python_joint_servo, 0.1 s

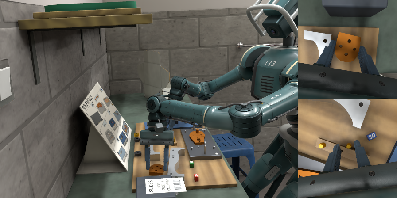R joints 53 29 -53 104 -127 94 25, 503 -101 68, 28 17 -94, 51 -86 0, 29. L joints 77 30 -78 74 -119 101 118, 571 250 66, 7 32 -94, 98 -21 0, 48. Torso joints 344. Base. Camera 600 1147 547, -1 -97 -26, -100 3 -5
right.servo_j([0.932, 0.514, -0.923, 1.810, -2.222, 1.643, 0.442])
right.gripper.move(0.029)
left.servo_j([1.337, 0.530, -1.361, 1.284, -2.083, 1.763, 2.060])
left.gripper.move(0.048)
torso.move(0.344)
base.move(0.000, 0.000, 0.000)

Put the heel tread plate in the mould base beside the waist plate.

left.servo_j([1.350, 0.606, -1.374, 1.514, -2.074, 1.739, 1.881])
left.gripper.move(0.042)
